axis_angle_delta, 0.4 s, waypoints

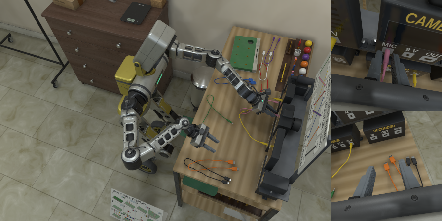R 500 -241 1004, 82 -2 -57, -2 -100 0, 45. L 736 55 987, 82 -1 -57, -2 -100 -1, 19. Base. Camera 582 -847 2292, -26 47 -84, 93 37 -7

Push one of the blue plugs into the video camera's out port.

right position: 0.0 0.0 0.0; rotation: 0.17 0.74 0.65 0.1
left position: -2.6 0.1 2.0; rotation: 0.09 0.09 0.99 0.5; gripper: 5.9
base: 0.0 0.0 0.0
